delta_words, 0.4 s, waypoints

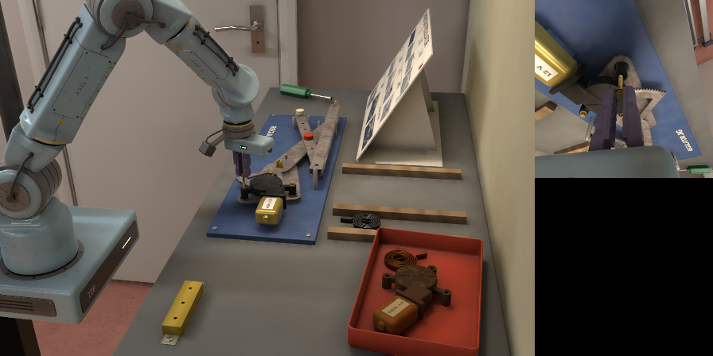R -84 642 1299, 1 100 0, -85 1 52, 8. Base. Camera 727, -2 46 89, 100 4 0

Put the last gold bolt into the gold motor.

R down 4 close 8 B500500500
